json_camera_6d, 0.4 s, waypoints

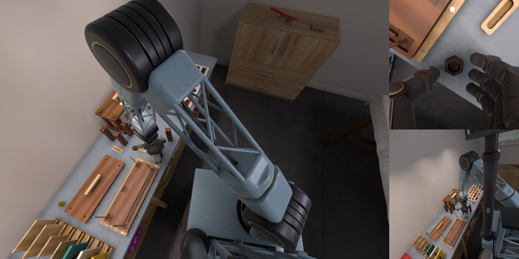R -209 134 943, 0 48 88, -27 -84 47, 50, tips 0 -37 176, 30 35 178, 0 36 178, -30 35 178. Base. Camera 1723, 0 -49 -87
{"arm": {"position": [-0.209, 0.134, 0.943], "rotation": [-0.963, 0.234, -0.133, -0.269, -0.843, 0.465], "gripper": 0.050, "thumb": [0.000, -0.037, 0.176], "index": [0.030, 0.035, 0.178], "middle": [0.000, 0.036, 0.178], "ring": [-0.030, 0.035, 0.178]}, "base": [0.000, 0.000, 0.000]}

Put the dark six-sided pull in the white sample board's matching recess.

{"arm": {"position": [-0.210, 0.149, 0.969], "rotation": [-0.965, 0.227, -0.129, -0.261, -0.845, 0.466], "gripper": 0.050, "thumb": [0.000, -0.037, 0.175], "index": [0.030, 0.035, 0.178], "middle": [0.000, 0.036, 0.178], "ring": [-0.030, 0.035, 0.178]}, "base": [0.000, 0.000, 0.000]}
